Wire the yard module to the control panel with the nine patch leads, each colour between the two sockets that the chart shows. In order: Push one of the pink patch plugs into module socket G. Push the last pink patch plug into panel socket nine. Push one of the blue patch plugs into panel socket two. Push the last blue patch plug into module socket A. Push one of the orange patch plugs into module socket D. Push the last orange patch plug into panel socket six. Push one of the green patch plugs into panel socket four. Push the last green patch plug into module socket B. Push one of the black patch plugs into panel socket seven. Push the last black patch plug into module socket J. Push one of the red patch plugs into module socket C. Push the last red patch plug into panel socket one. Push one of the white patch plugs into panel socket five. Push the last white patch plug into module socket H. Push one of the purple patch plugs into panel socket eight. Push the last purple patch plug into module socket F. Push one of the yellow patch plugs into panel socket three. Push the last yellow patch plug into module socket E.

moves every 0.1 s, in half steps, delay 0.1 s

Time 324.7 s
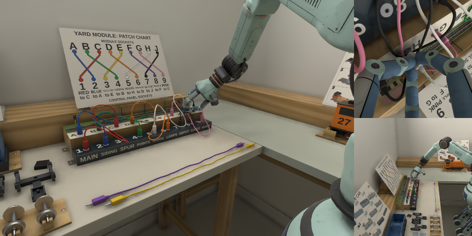C519 R510561457431571512429430509004t500495643i512505646m489504646e557458385

R494490499494500473500t500487503i503504500m496505500
R492488501493500467500t500488503i504505501m495506501
R491486503495500467500i504505501m496506501
R492486501495500467500i502502501m496504501
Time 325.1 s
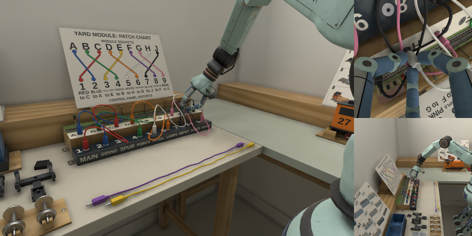C519 R509559457449586508415448511020t500482647i515509646m485509646e551454382

R494486501493500467500
R492488501493500467500m499500500
R491490503493502467500t500501500m501499500
R491488503493502465500
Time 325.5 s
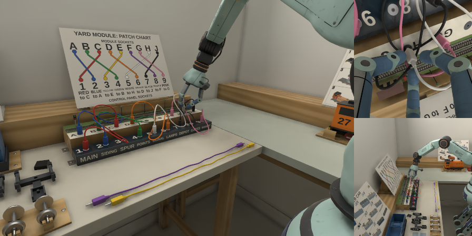C519 R508557457472596504405472513023t500481647i516510647m483510647e545455381

R492490501495500465500
R494494499495500467500
R496496499495500469500
R498498502497500479500
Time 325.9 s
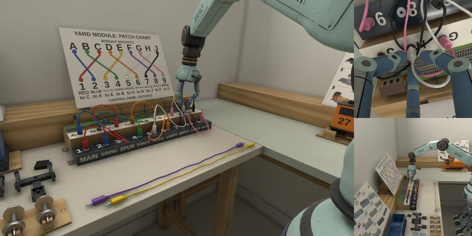C519 R508555457494600501401494514021t500482647i516510647m484510647e539458381

hold
hold
hold
R500500498504494499500t500494500i505502500m495502500
